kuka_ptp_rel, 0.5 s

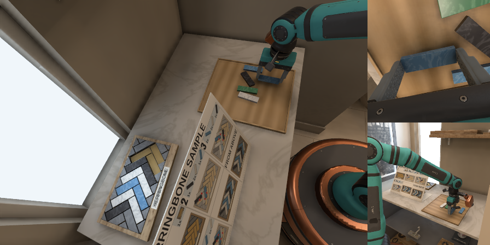R joints 41 -1 121 0 59 60, 465 -355 41, 0 0 -100, 98 -19 0, 80. Base. Camera 623 198 649, 22 -43 -88, -97 -21 -14

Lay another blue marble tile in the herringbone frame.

PTP_REL {A1 -9.06, A2 3.05, A3 -6.31, A4 0.14, A5 3.40, A6 16.49}
GRIP(70.2)
